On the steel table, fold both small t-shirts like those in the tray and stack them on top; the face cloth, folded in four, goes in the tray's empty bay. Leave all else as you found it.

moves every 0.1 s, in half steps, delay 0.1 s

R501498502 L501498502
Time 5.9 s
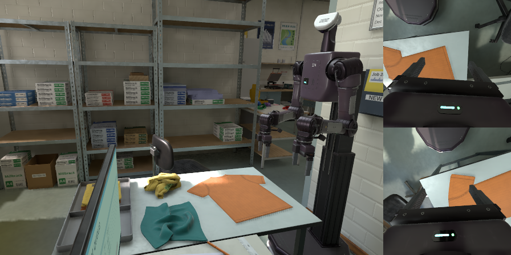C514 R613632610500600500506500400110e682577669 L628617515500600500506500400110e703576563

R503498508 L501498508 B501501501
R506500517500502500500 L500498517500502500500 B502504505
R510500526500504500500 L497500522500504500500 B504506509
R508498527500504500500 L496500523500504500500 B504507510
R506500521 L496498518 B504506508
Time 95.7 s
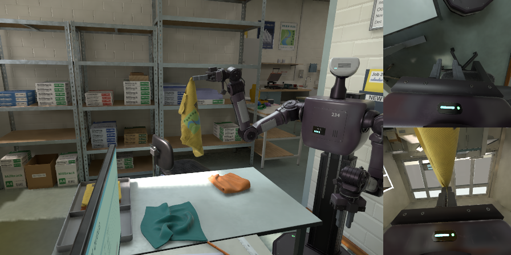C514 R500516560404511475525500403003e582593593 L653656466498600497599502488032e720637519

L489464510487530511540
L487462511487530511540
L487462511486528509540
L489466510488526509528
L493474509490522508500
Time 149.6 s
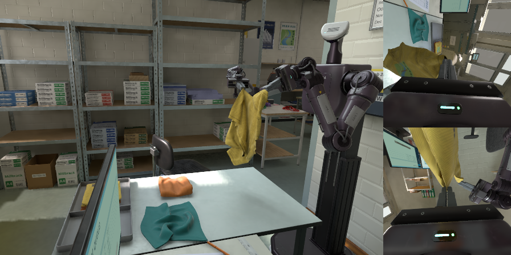C514 R564528562508521402600500508002e610547674 L581525523415547478454412488000e661579509

R505500492500500500540
R505502492500500500537 L503498501
R505504492 L503496501
R505506492
R506510494
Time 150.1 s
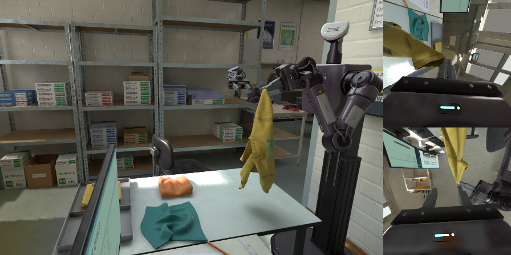C514 R565529559508520402600500508049e610548673 L581525523415547478454412488000e661579509

R506512494 L503496501
R504514494 L503494503
R505518496 L503496503
R504520499 L501496504
R503520503 L501494504
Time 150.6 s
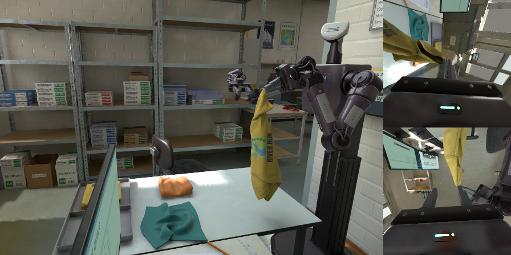C514 R565533558508520402600500508049e610550673 L581525524415547478454412488000e660578509

R502524512 L500494506
R500526523503502501500 L498494511
R496530542503504501500 L495492517
R494538560503506501500 L492492520
R495544570502504499500 L491492522
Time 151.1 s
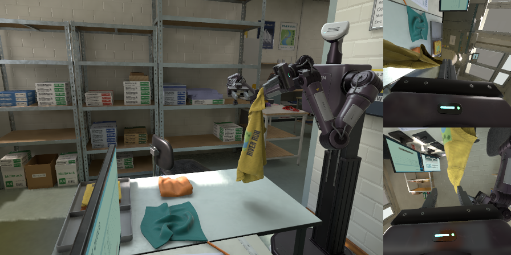C514 R564543567505522403600500505049e617552680 L579523528415547478454412488000e657576509

R494544572502504499500 L491492522
R495548568503504501500 L489494523
R496550559503504501500 L490494519
R496550548502504499500 L493494515
R498552541502506499500 L494494513
